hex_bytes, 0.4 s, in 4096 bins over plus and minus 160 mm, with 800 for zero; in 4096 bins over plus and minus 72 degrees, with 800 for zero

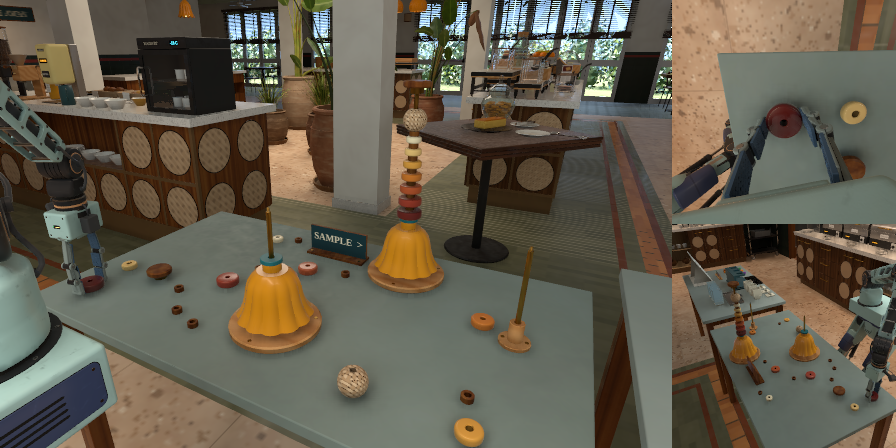R -586 497 884, -1 100 0, 25 0 97, 57. Base. Camera 524, 0 38 93, 100 0 0

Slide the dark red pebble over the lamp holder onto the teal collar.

5577BA4D67FB8007DAA6B800800800
